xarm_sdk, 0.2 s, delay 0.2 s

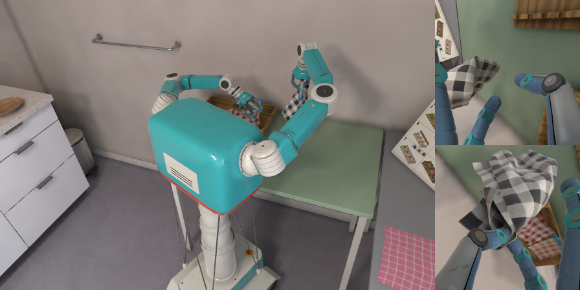R 580 -38 309, 16 22 -96, -62 78 8, 0, tips 0 -4 122, 76 0 122, 0 6 121, -75 0 122. L 439 95 180, 19 -71 -68, -87 20 -46, 26, tips 0 20 123, 93 0 111, 0 -20 123, -94 0 111. Base. Camera -613 -785 1095, 51 59 -62, 70 -71 -9
right.set_servo_cartesian([580.2, -38.4, 309.2, 175.3, 15.4, -142.8])
right.set_gripper_position(0)
right.move_thumb(0.0, -4.1, 122.1)
right.move_index(75.6, 0.0, 121.8)
right.move_middle(0.0, 6.4, 120.6)
right.move_ring(-75.3, 0.0, 122.2)
left.set_servo_cartesian([438.5, 95.3, 180.2, -146.0, -35.4, -124.4])
left.set_gripper_position(176)
left.move_thumb(0.0, 19.8, 123.0)
left.move_index(93.1, 0.0, 111.3)
left.move_middle(0.0, -19.7, 123.1)
left.move_ring(-94.0, 0.0, 110.5)
base.move(0.0, 0.0, 0.0)

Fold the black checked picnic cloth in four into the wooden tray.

right.set_servo_cartesian([585.7, -25.0, 306.4, 174.7, 16.2, -150.6])
right.move_thumb(0.0, 12.2, 110.6)
right.move_index(75.0, 0.0, 121.4)
right.move_middle(0.0, -13.7, 106.6)
right.move_ring(-75.2, 0.0, 122.3)
left.set_servo_cartesian([435.2, 102.2, 176.8, -147.1, -30.1, -128.0])
left.move_thumb(0.0, 19.5, 123.2)
left.move_index(96.2, 0.0, 108.5)
left.move_middle(0.0, -19.5, 123.1)
left.move_ring(-96.7, 0.0, 108.0)
